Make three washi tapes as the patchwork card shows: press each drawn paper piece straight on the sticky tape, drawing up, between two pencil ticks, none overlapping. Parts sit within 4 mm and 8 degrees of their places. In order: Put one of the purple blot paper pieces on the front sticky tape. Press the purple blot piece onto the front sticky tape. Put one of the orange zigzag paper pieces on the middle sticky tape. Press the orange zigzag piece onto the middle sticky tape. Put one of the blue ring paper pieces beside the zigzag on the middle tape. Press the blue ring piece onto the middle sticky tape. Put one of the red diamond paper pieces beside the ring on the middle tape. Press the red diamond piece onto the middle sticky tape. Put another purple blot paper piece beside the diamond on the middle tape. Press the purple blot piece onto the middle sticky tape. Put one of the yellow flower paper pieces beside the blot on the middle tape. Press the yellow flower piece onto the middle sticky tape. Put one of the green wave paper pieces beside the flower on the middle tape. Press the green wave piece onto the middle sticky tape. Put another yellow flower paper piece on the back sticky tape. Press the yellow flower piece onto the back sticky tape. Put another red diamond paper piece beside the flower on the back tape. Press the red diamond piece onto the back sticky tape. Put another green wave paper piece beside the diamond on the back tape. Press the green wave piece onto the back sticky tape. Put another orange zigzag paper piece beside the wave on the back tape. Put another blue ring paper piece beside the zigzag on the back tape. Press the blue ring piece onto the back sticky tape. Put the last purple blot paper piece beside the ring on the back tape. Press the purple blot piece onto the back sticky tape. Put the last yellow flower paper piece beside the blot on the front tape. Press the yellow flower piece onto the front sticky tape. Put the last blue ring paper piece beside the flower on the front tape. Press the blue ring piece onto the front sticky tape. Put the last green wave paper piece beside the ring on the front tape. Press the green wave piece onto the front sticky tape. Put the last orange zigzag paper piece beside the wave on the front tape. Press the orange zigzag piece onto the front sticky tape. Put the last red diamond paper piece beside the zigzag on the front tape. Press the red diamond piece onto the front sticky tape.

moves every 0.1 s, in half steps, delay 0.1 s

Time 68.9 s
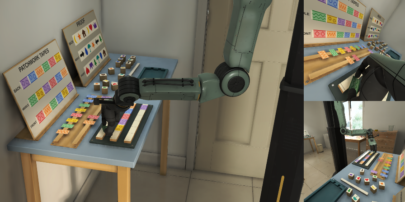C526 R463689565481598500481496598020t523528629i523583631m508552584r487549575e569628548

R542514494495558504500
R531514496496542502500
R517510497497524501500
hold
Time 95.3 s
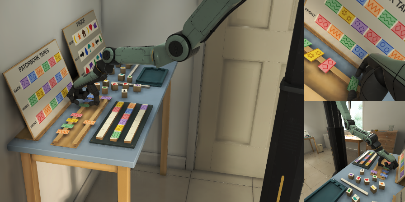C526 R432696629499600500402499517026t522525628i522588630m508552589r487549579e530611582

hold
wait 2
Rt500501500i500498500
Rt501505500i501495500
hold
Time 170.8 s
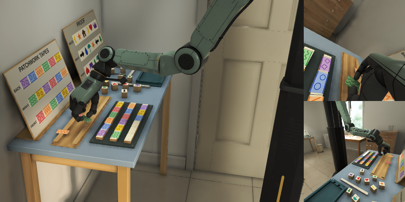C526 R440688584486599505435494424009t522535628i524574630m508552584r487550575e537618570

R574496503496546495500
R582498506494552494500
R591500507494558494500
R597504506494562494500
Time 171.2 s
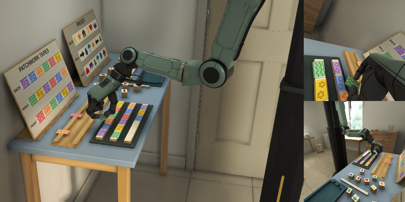C526 R457687586492600505412495453009t522535628i524574630m508552584r487550575e558626560

R603508507493566493500
R600512508493564493500
R591516507494558494500
R572520507496546495500
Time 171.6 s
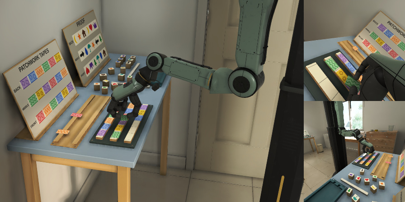C526 R479688587498600501400498500009t522535628i524574630m508552584r487550575e581629547

R550522504498532496500
R529518502499518497500
R513510502501508498500
R504504501501502498500
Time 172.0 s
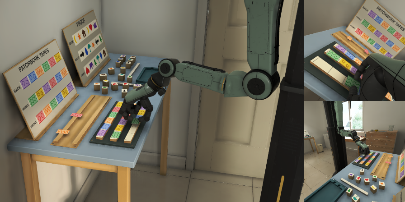C526 R489692588500600500402500521009t522535628i524574630m508552584r487550575e591627540

R500500500
hold
hold
R498506499500504500500
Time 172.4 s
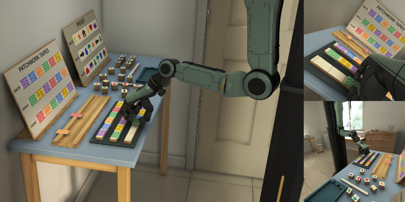C526 R489692588500600500402500521009t522535628i524574630m508552584r487550575e592627540

R497512498500510500500
R499512497
R500510500
hold
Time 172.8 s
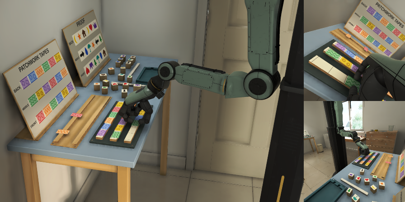C526 R489694588500600500403500525009t522535628i524574630m508552584r487550575e592627540

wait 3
Ri500499500
Rt500499500i500501500
hold
Rt500498500i500502500
Rt500498500i500502500
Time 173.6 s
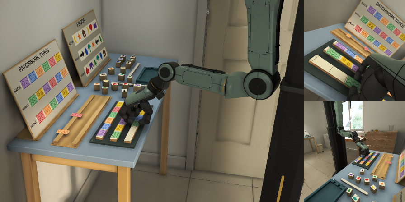C526 R489695588500600500403500525010t522535628i524575630m508552584r487550575e592627540

Rt500495500i499507500m500500503r500499502
Ri499507500m500500504r500499503
Rm500500504r500499504
Rm500500503
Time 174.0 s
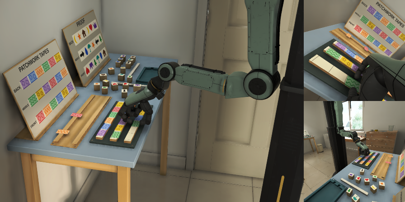C526 R489695588500600500403500525017t522530628i523581630m508552586r487549576e592627540

Rr500500502
hold
R500496500
R500488500
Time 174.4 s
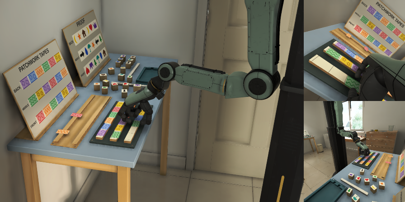C526 R489695588500600500403500525019t522529628i523583630m508552589r487548579e592627540

R501488498
hold
hold
hold
R470498506492502509500t500496500i499504500
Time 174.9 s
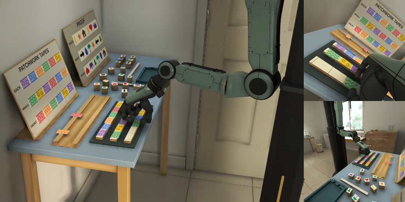C526 R489693587500600500403500525019t522529628i523583630m508552589r487548580e592627540

R444498509486502517500t500495500i499505500
R460502507490500512500
R487506501
R501510498
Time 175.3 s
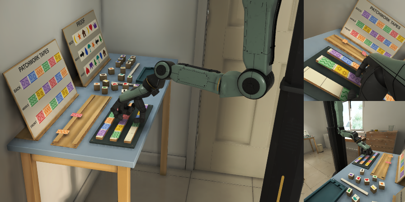C526 R481693588493600494404495526025t522525628i522587630m508552589r487548580e587628543

R501512498
hold
R500506500t500500501
hold
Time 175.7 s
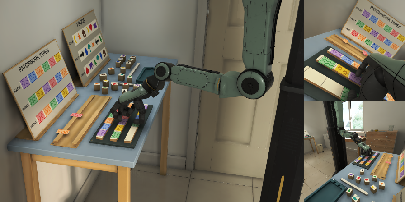C526 R481694588492599493404494526026t522525628i522588630m508552589r487548580e587628543

hold
R482490495
R460474488502498501500t500499502
R428470482503496499500t500500501
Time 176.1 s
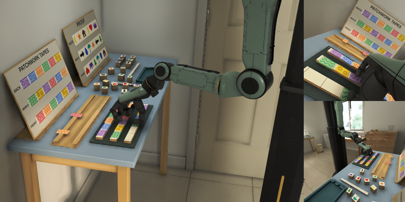C526 R481694588493599493404495526026t522525628i522588630m508552589r487548580e586628543

R405478474504494498500
R384486469505494496500t500500499
R372494466505494496500
R365500465504494498500
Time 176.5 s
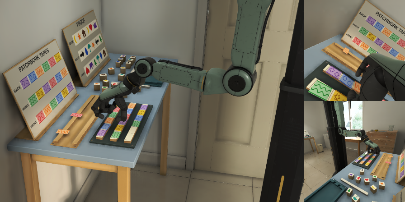C526 R463689584494600495403495523026t522525629i522588630m508552589r487548580e573629551

R367506463504494498500
R378510468504494498500
R396512473504494498500
R425514480503496499500
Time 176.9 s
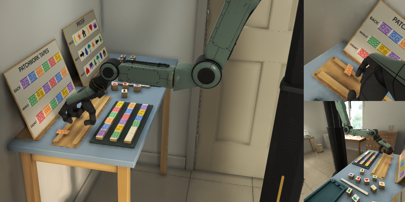C526 R431690575498600499402499517026t522524628i522588630m508552589r487548580e547624556

R451514487502498501500
R477510495
hold
hold
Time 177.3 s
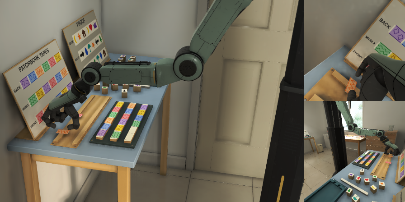C526 R419693571499600500401499515026t522524628i522588630m508552589r487548580e533619557

hold
hold
hold
R502514501
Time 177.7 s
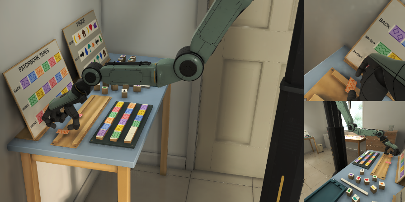C526 R419693572499600500401499515026t522524628i522588630m508552589r487548580e534619557

R502526501
R502522501
hold
hold
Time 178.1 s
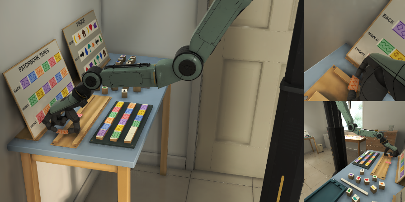C526 R420697572499600500401499515026t522524628i522588630m508552589r487548580e533619557

R500500500
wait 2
Rt500502500i500498500
R500498500t500505500i500495500
hold
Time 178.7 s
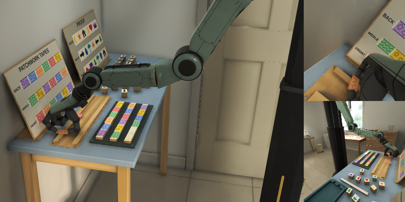C526 R420697572499600500401499515025t522525629i522587630m508552589r487548580e533619557

Rt500504500i501495500
R500500500t500498500i500499500
Rt500499499m500500498r500500498
Ri500499499m500500497r500500497
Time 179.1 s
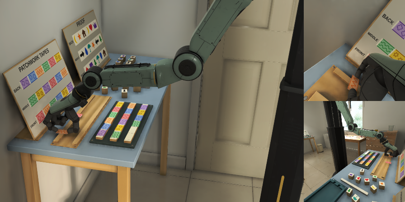C526 R420697572499600500401499515021t522527629i523583630m508552589r487548580e533619557

R500498500t500502500i500498500m500500497r500500497
Rm500500497r500501497
R500496500
R504492501500502500500i500498499m500500498
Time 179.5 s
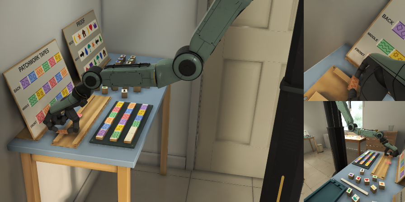C526 R420696572499600500401499515021t522528629i523583631m508552586r487549576e533619557

R519482500499514502500r500500499
R539474502498526503500
R559476501497538505500
R571482501495548504500
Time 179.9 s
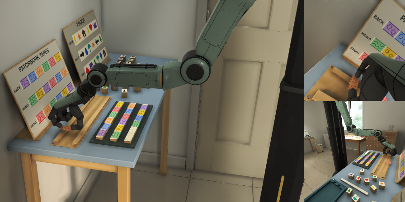C526 R425692572497600499404497529020t522528629i523583630m508552584r487549574e540621556

R577488503495554504500
R580494502496556507500
R583498501496556507500
R583496501496556507500
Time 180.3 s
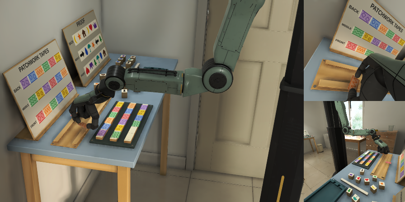C526 R442690572491600498424495564020t522528629i523583630m508552584r487549574e557627551

R586498504496558507500
R592502502494562506500
R594504502494566506500
R597504501494568506500
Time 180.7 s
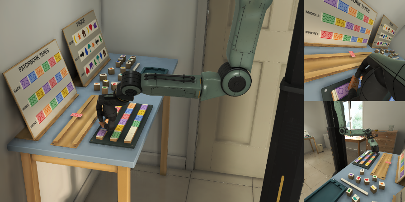C526 R461689573484599499460495592020t522528629i523583630m508552584r487549574e571629549

R603508500494570506500
R600512501494568506500
R578516501495554504500
R549516501497536501500
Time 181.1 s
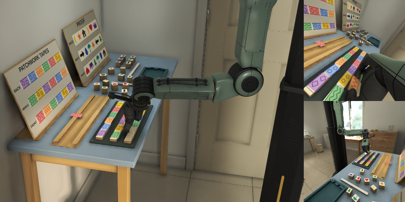C526 R482690574478598504510498600020t522528629i523583630m508552584r487549574e581629550

R522510500498516499500
R506504499
hold
hold
R497506501499500494500
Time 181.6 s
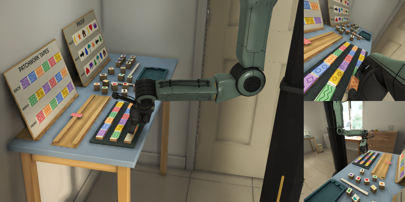C526 R487692574478598505521499598020t522528629i523583630m508552584r487549574e582629550

R494512501498500489500
R494510501
R500508500
hold
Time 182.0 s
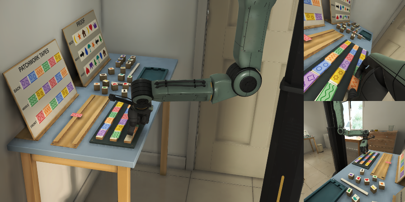C526 R486694574483599504520499598020t522528629i523583630m508552584r487549574e579629550

hold
hold
hold
hold
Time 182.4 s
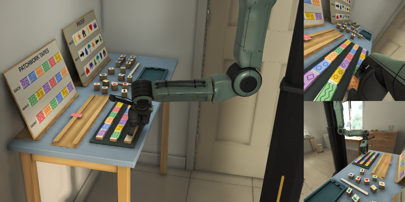C526 R487694574483599504520500598020t522528629i523583630m508552584r487549574e579629550

Rt500499500i500500499m500500501r500500501
Rt500498500i500503500m500500504r500499504
Rt500496500i499505500m500500506r500499505
hold
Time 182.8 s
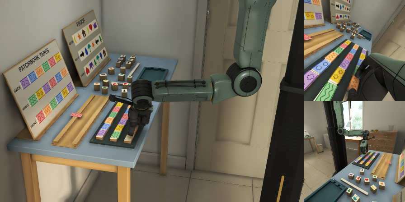C526 R487694574483599504520500598021t522528628i523584630m508552585r487549576e579629550

hold
R500498500i500502500
R499492502501500498500
R500488500504500498500
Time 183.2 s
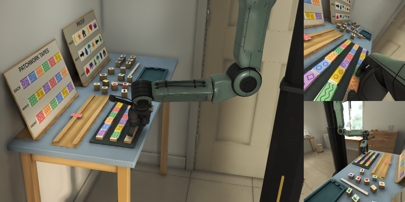C526 R487694574483599504520499598027t522524629i522588630m508552590r487548579e579629550

R498490499504500498500i500499500
Ri500499500
hold
hold
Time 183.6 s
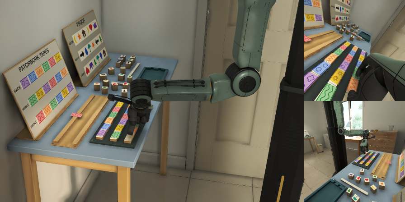C526 R486692574485599506520497598027t522524629i522588630m508552590r487548579e578629550

R504500531501500491500
R507502555504502483500
R506504542
R502508516502500497500
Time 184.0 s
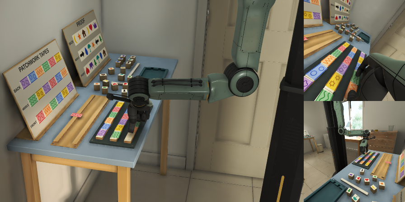C526 R488693580491599507521495598027t522524629i522588630m508552590r487548579e576629549

R502510501
R501510498
hold
hold
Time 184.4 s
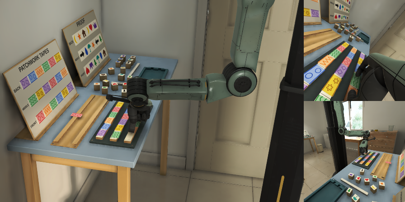C526 R488694582492599508521494598026t522525628i522588630m508552590r487548579e575629549

R483490508501488498500
R461474515501472498500
R433470526499454497500
R415478535501438496500
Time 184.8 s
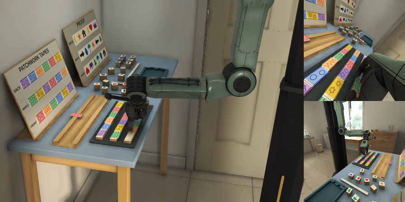C526 R484692584493599507511494599026t522524628i522588630m508552590r487548579e575629549

R408486538502434497500
R412494536502438497500
R418498535499440497500
R422500532499442497500
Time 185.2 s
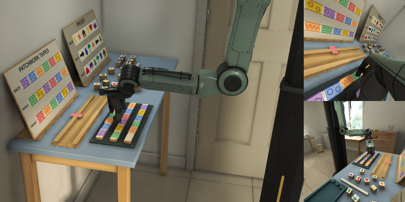C526 R465689591495600504464495593026t522524629i522588630m508552590r487548579e568628551

R425502530501446498500
R426504528500448500500
R428504530500448500500
R429506528500450500500
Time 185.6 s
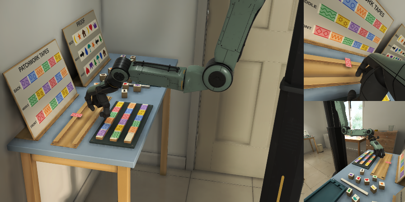C526 R448689598497600502429497571026t522524629i522588630m508552590r487548579e557627555

R430508526499452497500
R432510527499452497500
R441512524498458499500
R457514518500468500500
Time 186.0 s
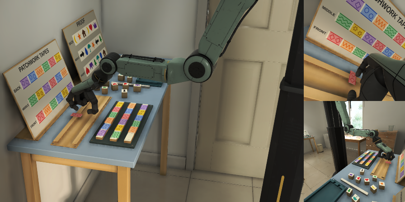C526 R433691604499600501408499540026t522524629i522588630m508552590r487548579e542622564

R477508509499484502500
R494502501499496502500
hold
hold
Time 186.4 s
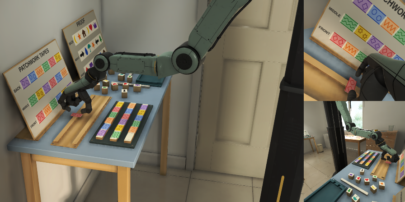C526 R427693606499600500403499526026t522524629i522588630m508552590r487548579e535618568

R499514497
R499526497
R500522500
hold
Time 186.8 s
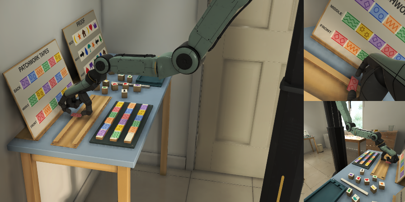C526 R427696606499600500403499526026t522524629i522588630m508552590r487548579e534617569

R500500500
hold
hold
Rt500503500i500497500
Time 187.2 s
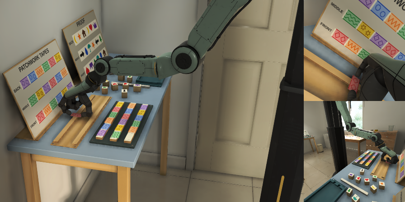C526 R427697606499600501403499526026t522524629i522588630m508552590r487548579e534617569

Rt500505500i500495500
hold
Rt500502500i500499500
Rt500499500i500499500m500500499r500500499
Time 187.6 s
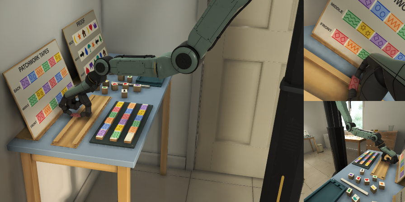C526 R427697606499600501403499526021t522528629i523584630m508552590r487548579e534617569

Rt500499500m500500497r500500497
Rt501500500i500498500m500500496
R500500500m500500496r500501497
R500496500t500502500m500500497
R500494500r500501498
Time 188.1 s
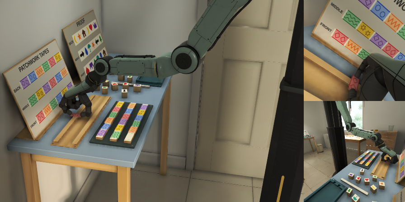C526 R427697606499600501403499526021t522528629i523584630m508552586r487548577e534617569

R506488494499506502500i500498499
R519480486499514502500t500502499m500500499
R535476472498524503500
R548478462497536505500
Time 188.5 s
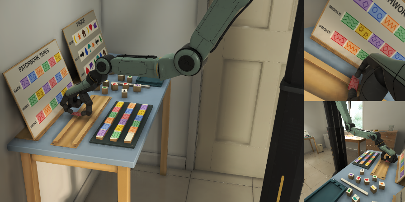C526 R429694605498600500405498531020t522528629i523583630m508552584r487550574e538619566

R558486455497544505500
R559490453497546505500
R561494454497546505500
R561496454497546505500
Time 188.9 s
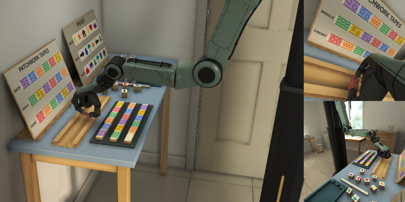C526 R441690595494600499419496558020t522528629i523583630m508552583r487550574e553626557

R562498452496546507500
R563498451494548506500
R566500447495550504500
R566502447497550505500
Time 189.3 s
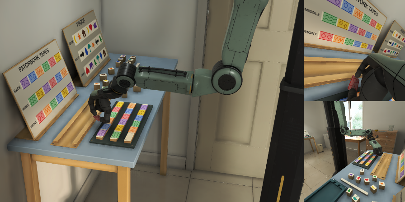C526 R454689585488599498444495583020t522528629i523583630m508552583r487550574e567628551

R569504445494552506500
R572504444494554506500
R573506443494556506500
R574510441494556506500
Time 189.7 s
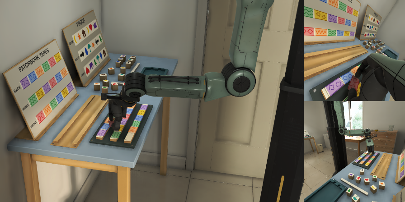C526 R467689575483598500476496597020t522528629i523583630m508552583r487550574e575629549

R566512447495550504500
R548514460496536502500
R528514475496520499500
R511508490497508498500
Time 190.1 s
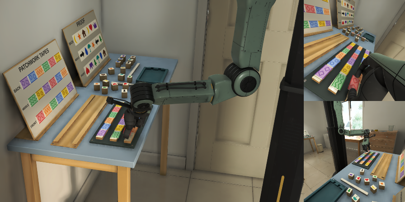C526 R482691564478597505515498599020t522528629i523583630m508552583r487550574e577629550

hold
R500500500
hold
R500504500499500497500
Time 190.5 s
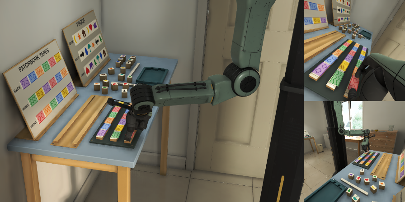C526 R484692562479598505521500598020t522528629i523583630m508552583r487550574e577629549

R497510501498500492500
R497512501498500492500
R497510501
R500506500
